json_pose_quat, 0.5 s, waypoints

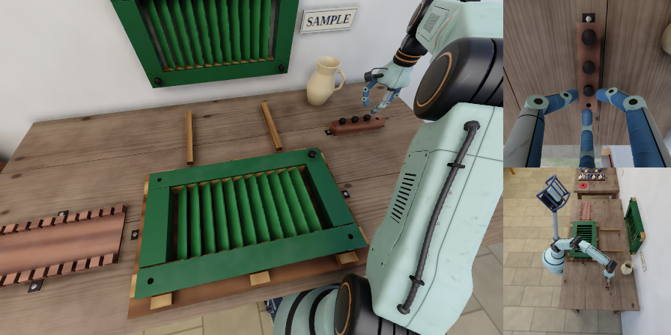R 494 -329 97, 0 0 -100, 86 -50 -1, 31, tips 0 -24 146, 21 12 147, -20 12 146. Base. Head -11 56. Camera 47 196 518, 55 -11 -83, -19 -98 0
{"arm": {"position": [0.494, -0.329, 0.097], "rotation": [0.003, -0.867, -0.499, 0.000], "gripper": 0.031, "thumb": [0.000, -0.024, 0.146], "index": [0.021, 0.012, 0.147], "middle": [-0.020, 0.012, 0.146]}, "base": [0.000, 0.000, 0.000], "head": [-0.195, 0.981]}

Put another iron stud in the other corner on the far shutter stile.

{"arm": {"position": [0.497, -0.335, 0.088], "rotation": [0.000, -0.867, -0.499, 0.000], "middle": [-0.020, 0.011, 0.146]}}
